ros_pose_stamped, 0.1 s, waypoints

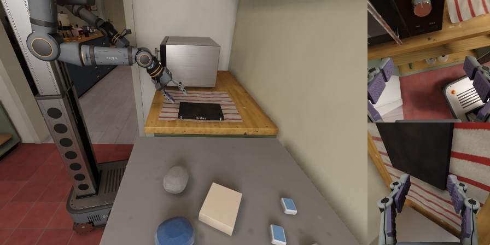R 457 -204 942, 62 3 -78, -75 31 -58, 61. L 296 226 1026, 69 -25 -68, -40 -91 -7, 106. Camera 282 -965 1273, 22 83 -52, 97 -24 3
right_pose: {position: {x: 0.4567, y: -0.2042, z: 0.9419}, orientation: {x: -0.559, y: 0.761, z: -0.181, w: 0.276}}
right_gripper: {position: 0.0610}
left_pose: {position: {x: 0.2960, y: 0.2261, z: 1.0258}, orientation: {x: 0.894, y: -0.201, z: 0.397, w: 0.052}}
left_gripper: {position: 0.1060}

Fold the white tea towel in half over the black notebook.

right_pose: {position: {x: 0.4564, y: -0.1909, z: 0.9445}, orientation: {x: -0.497, y: 0.805, z: -0.125, w: 0.299}}
right_gripper: {position: 0.0560}
left_pose: {position: {x: 0.2964, y: 0.2266, z: 1.0256}, orientation: {x: 0.894, y: -0.202, z: 0.397, w: 0.052}}
